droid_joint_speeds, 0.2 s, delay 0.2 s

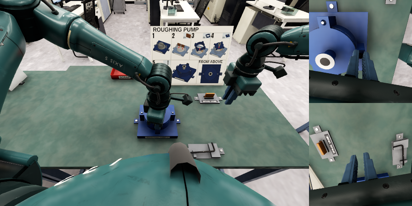R joints 118 40 -124 102 -72 71 -47, 466 -200 145, 0 0 -100, -99 -17 0, 14. L joints 109 19 -119 115 -81 62 -4, 354 42 81, -1 -1 -100, -100 6 1, 9. Torso joints 422. Base. Head 10 49. Camera 106 13 487, 65 11 -75, 17 -99 0

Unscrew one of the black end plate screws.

[0.01, 0.00, 0.00, 0.00, 0.01, 0.01, -0.01, 0.87, 0.17, -0.10, -0.16, -0.01, 0.15, -0.17, 2.11, 1.00, -0.004, 0.000, 0.000, 0.00, 0.00, 0.00]
